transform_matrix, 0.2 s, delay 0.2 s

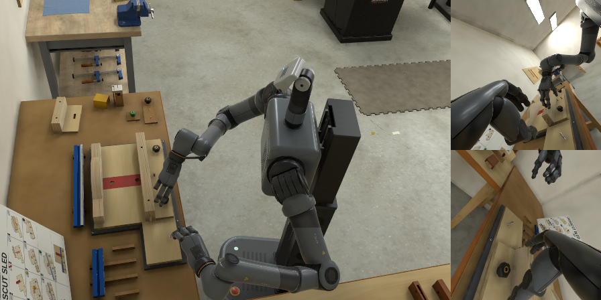R 485 73 112, 36 0 -93, 16 99 6, 96, tips 17 -11 122, 29 105 124, 6 98 126, -13 40 67. L 369 342 207, 37 -55 -75, -43 61 -67, 42, tips 16 -18 124, 26 -76 125, 6 -76 125, -15 -75 121. Base. Camera 314 1115 1454, -3 -69 -72, -100 -4 8
right matrix: -0.919 0.158 0.361 0.485 0.168 0.986 -0.004 0.073 -0.356 0.057 -0.933 0.112; gripper: 0.096; thumb: 0.017 -0.011 0.122; index: 0.029 0.105 0.124; middle: 0.006 0.098 0.126; ring: -0.013 0.040 0.067
left matrix: -0.821 -0.430 0.375 0.369 -0.570 0.609 -0.552 0.342 0.009 -0.667 -0.745 0.207; gripper: 0.042; thumb: 0.016 -0.018 0.124; index: 0.026 -0.076 0.125; middle: 0.006 -0.076 0.125; ring: -0.015 -0.075 0.121
base: 0.000 0.000 0.000

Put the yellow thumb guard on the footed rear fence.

right matrix: -0.923 0.163 0.348 0.486 0.173 0.985 -0.004 0.069 -0.343 0.056 -0.938 0.120; gripper: 0.090; thumb: 0.017 -0.006 0.123; index: 0.028 0.097 0.124; middle: 0.006 0.096 0.125; ring: -0.013 0.041 0.066
left matrix: -0.821 -0.430 0.375 0.369 -0.570 0.609 -0.551 0.342 0.009 -0.667 -0.745 0.207; thumb: 0.017 -0.018 0.124
